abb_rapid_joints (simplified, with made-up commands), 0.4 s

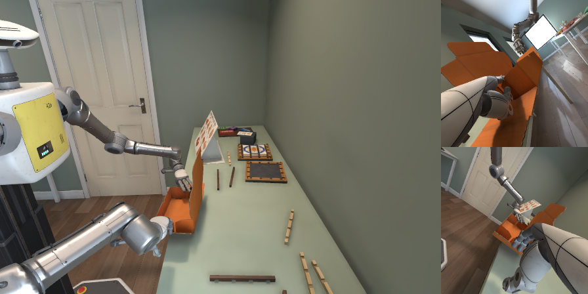R joints 25 59 -48 120 87 -43 -40, 484 -166 902, 3 23 -97, 13 96 23, 66, tips 12 10 134, 25 92 136, 6 92 135, -11 92 132. L joints 10 39 -13 76 111 -65 -94, 534 307 773, 21 -47 -86, -24 82 -51, 54, tips 29 -91 95, 26 -156 103, 4 -166 110, -19 -161 100. Torso joints 835. Base. Camera 651 -824 1524, 7 92 -39, 100 -9 -2
T_ROB_R: MoveAbsJ [25.3,59.3,-47.8,119.5,87.2,-43.4,-40.4], v10, fine, tool0;
T_ROB_R: g_MoveTo 66.2;
T_ROB_R: Set_thumb [11.9,9.7,133.9];
T_ROB_R: Set_index [24.9,92.2,135.6];
T_ROB_R: Set_middle [6.4,92.2,135.1];
T_ROB_R: Set_ring [-11.0,92.4,131.7];
T_ROB_L: MoveAbsJ [9.5,39.4,-12.6,76.2,111.4,-64.8,-94.4], v10, fine, tool0;
T_ROB_L: g_MoveTo 54.1;
T_ROB_L: Set_thumb [28.8,-90.8,94.8];
T_ROB_L: Set_index [25.9,-156.2,103.4];
T_ROB_L: Set_middle [4.3,-165.9,109.7];
T_ROB_L: Set_ring [-19.4,-160.9,99.6];
Set_torso [834.9];
Set_base [0.0,0.0,0.0];

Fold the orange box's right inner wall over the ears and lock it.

T_ROB_R: MoveAbsJ [25.8,59.0,-47.5,118.0,89.2,-43.9,-42.5], v20, fine, tool0;
T_ROB_R: Set_thumb [11.7,9.5,133.9];
T_ROB_R: Set_index [24.9,91.7,135.6];
T_ROB_R: Set_middle [6.4,92.6,135.6];
T_ROB_R: Set_ring [-11.0,92.2,131.7];
T_ROB_L: MoveAbsJ [9.5,39.4,-13.2,76.4,110.4,-64.3,-94.4], v10, fine, tool0;
T_ROB_L: g_MoveTo 52.2;
T_ROB_L: Set_thumb [28.7,-90.7,95.7];
T_ROB_L: Set_index [29.1,-155.3,104.2];
T_ROB_L: Set_middle [3.9,-165.7,109.5];
T_ROB_L: Set_ring [-20.3,-157.4,103.2];
Set_base [0.1,0.0,0.0];
